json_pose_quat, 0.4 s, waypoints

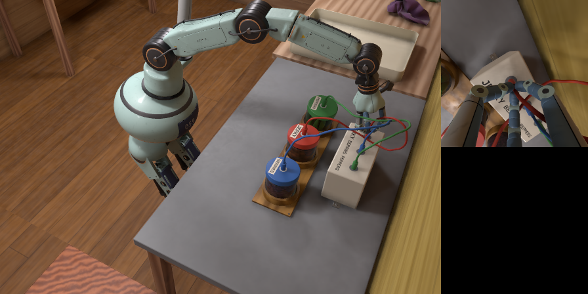R 712 71 164, 26 1 -97, 50 -85 13, 4, tips 0 -10 144, 9 4 145, -9 5 145. Base. Camera 775 -1044 1106, -34 61 -71, 88 48 0
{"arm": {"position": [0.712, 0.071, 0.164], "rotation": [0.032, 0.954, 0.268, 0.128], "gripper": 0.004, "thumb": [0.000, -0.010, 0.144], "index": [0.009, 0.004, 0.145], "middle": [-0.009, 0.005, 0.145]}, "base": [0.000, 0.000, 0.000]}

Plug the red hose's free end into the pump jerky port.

{"arm": {"position": [0.713, 0.072, 0.162], "rotation": [0.028, 0.954, 0.269, 0.128], "gripper": 0.041, "thumb": [0.000, -0.027, 0.147], "index": [0.023, 0.014, 0.146], "middle": [-0.028, 0.017, 0.147]}}
